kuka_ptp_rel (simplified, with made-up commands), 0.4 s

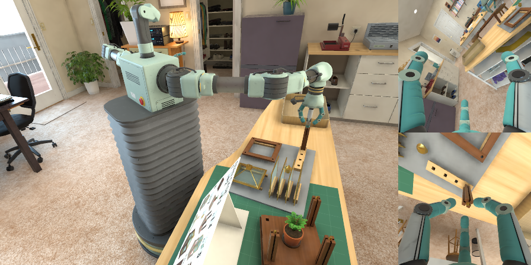R joints 92 60 -97 61 -119 104 125, 532 -540 189, 0 0 -100, 92 39 0, 39, tips 0 -28 147, 24 14 147, -24 14 147. L joints 46 99 -67 117 3 41 122, 420 326 335, 57 -81 -13, -79 -50 -36, 142, tips 0 82 147, 71 -41 147, -71 -41 147. Torso joints 336. Base. Camera -419 -973 740, 49 69 -52, 79 -61 -7

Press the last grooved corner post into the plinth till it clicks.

R: PTP_REL {A1 -9.66, A2 -1.64, A3 2.94, A4 -3.00, A5 2.84, A6 -9.28, A7 3.33}
